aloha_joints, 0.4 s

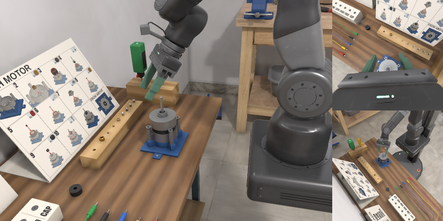R joints 9 17 111 46 31 104, 458 -27 192, 50 30 -82, 51 -86 0, 64. Torso joints 488. Camera 178 674 579, 27 -81 -52, -96 -27 -7
[0.163, 0.297, 1.946, 0.800, 0.547, 1.819, 0.58, 0.488]

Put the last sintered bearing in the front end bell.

[0.066, 0.504, 1.755, 0.841, 0.523, 1.790, 0.24, 0.488]
